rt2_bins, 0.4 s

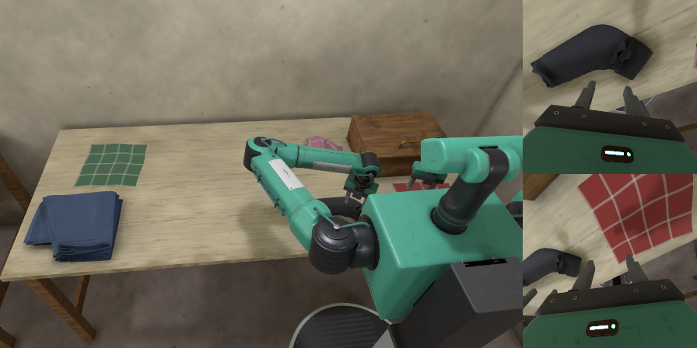R 423 -229 155, 0 0 -100, -38 -93 0, 59. L 419 11 106, 0 -1 -100, -58 -82 1, 53. Base. Camera -359 505 1169, 67 -11 -74, -13 -99 3

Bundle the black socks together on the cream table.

0 132 101 136 129 128 163 125 118 85 111 137 122 93 131 128 128 128
